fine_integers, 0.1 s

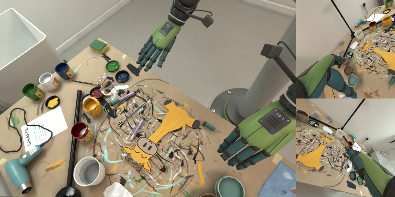R 609 31 984, 5 -3 -100, 92 40 4, 29, tips 57 103 75, 26 140 101, 5 154 102, -17 145 98, -39 121 88. L 504 393 1044, 0 0 -100, -95 -32 0, 96, tips 15 12 123, 21 -106 124, 4 -106 125, -13 -107 122, -28 -104 102. Camera 686 489 1492, 3 -52 -86, -97 19 -15
60857,3092,98392,16857,25763,42,2866,5655,10347,7468,2605,14038,10088,470,15390,10173,-1741,14479,9785,-3949,12067,8814,50415,39292,104419,-25516,18323,13,9600,1501,1194,12310,2112,-10562,12425,402,-10616,12531,-1257,-10692,12153,-2816,-10434,10224

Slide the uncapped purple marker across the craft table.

63173,5210,94518,15925,25765,198,2863,5682,10373,7474,2668,14257,9773,478,15387,10177,-1735,14491,9772,-3972,12305,8500,50418,39310,104403,-25519,18331,8,9600,1501,1194,12310,2112,-10562,12425,402,-10616,12531,-1257,-10692,12153,-2816,-10434,10224
